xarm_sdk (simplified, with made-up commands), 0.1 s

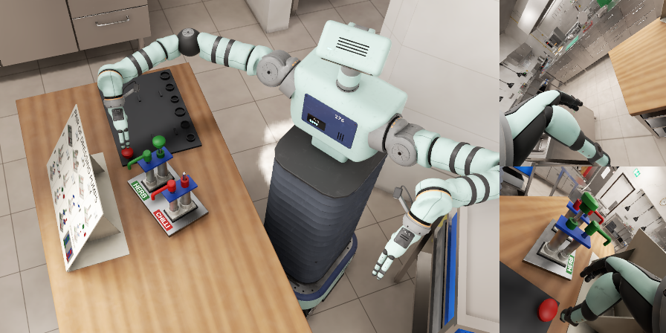R 448 -537 132, 0 1 -100, 62 78 0, 61, tips 13 2 104, 18 76 105, 3 76 105. L 417 374 366, 0 0 -100, -100 0 0, 81, tips 13 10 103, 18 -89 104, 3 -90 105. Base. Camera 1137 425 1544, -49 -33 -81, -62 78 6
right.set_servo_cartesian([447.8, -536.9, 132.3, 179.9, -0.5, 141.6])
right.set_gripper_position(648)
right.move_thumb(13.1, 2.0, 104.3)
right.move_index(17.6, 75.9, 105.4)
right.move_middle(3.4, 76.0, 105.3)
left.set_servo_cartesian([416.9, 374.4, 365.9, -179.8, 0.1, -90.0])
left.set_gripper_position(850)
left.move_thumb(12.7, 10.3, 103.3)
left.move_index(17.8, -89.0, 104.3)
left.move_middle(3.5, -89.5, 105.3)
base.move(0.0, 0.0, 0.0)

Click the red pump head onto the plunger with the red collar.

right.set_servo_cartesian([438.5, -548.0, 84.9, 180.2, -0.2, 140.1])
right.set_gripper_position(649)
right.move_thumb(12.8, 2.0, 104.3)
right.move_index(18.1, 76.0, 105.4)
right.move_middle(2.9, 76.7, 105.3)
left.set_servo_cartesian([417.5, 374.4, 365.6, -179.8, 0.1, -90.0])
